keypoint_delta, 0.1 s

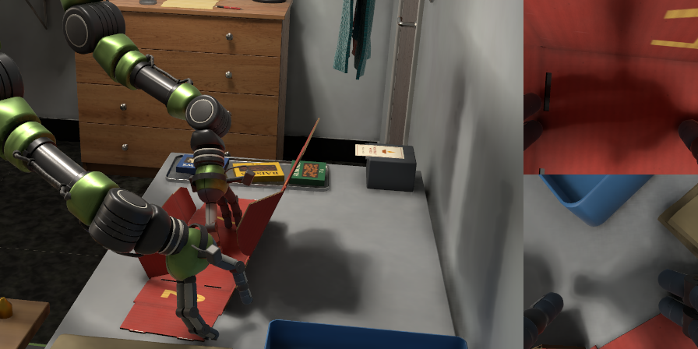R -34 667 1024, 51 85 -12, -63 27 -73, 73, tips 0 -46 145, 12 44 147, -12 45 147. L -48 686 1332, 25 97 -2, -21 3 -98, 105, tips 0 62 145, 12 -60 147, -12 -61 147. Camera 1486, 1 38 92, 100 -3 0

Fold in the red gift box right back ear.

R505503501505498497501501501t500500501i500500500m500499500 L495517505500500513498502482t500490502i500500500m500528502
